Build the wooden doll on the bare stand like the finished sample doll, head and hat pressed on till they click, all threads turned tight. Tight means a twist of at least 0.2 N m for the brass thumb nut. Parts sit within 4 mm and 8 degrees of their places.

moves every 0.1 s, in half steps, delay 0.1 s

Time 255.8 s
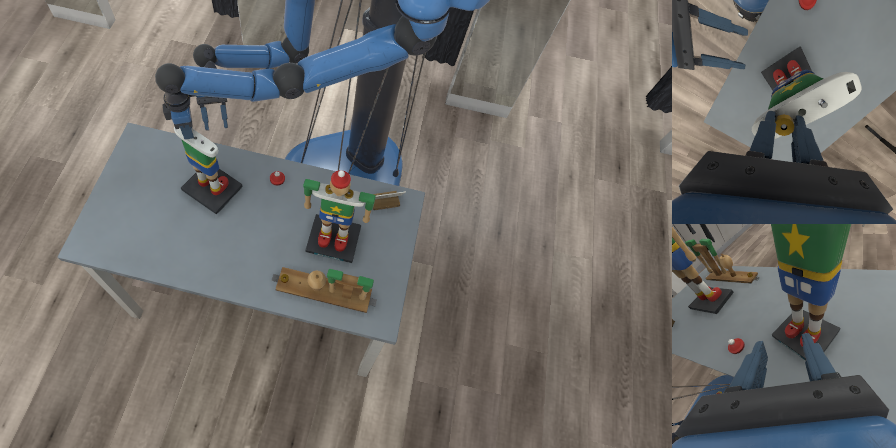C564 R421866515516556418402500481050e483852593 L407833486500600500503500400026e483791503

L500500503502610501500
L500500503500610500500
L500500503500610500500
L500500503500610500500
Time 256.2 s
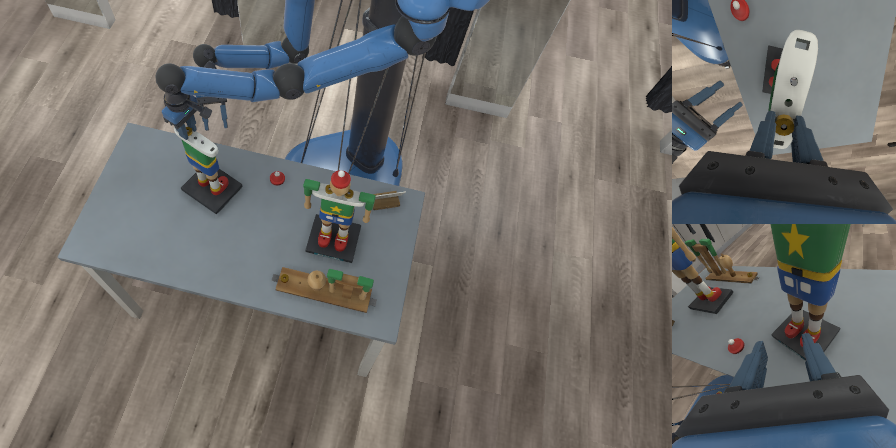C564 R421866515516556418402500481050e483852593 L407833486500600500435500424026e484792503

L500500503500610500500
L500500503500610500500
L500500503500612500500
L500500503500612500500
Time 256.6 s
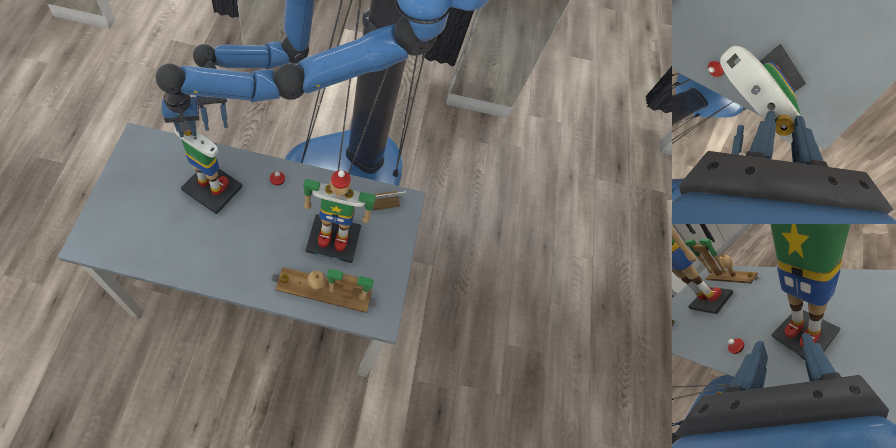C564 R421866515516556418402500481050e483852593 L407833486500600500400500508026e484792503

L500500503500610500500
L500500503500610500500
L500500503500610500500
L500500503500592500500
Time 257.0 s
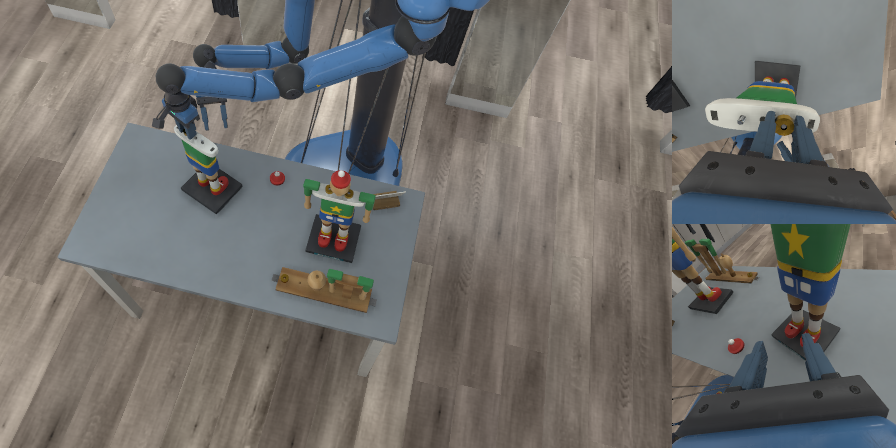C564 R421866515516556418402500481050e483852593 L407833486500600500439500579026e484792503

L500500503500550500500
hold
L500500503501502498500
hold
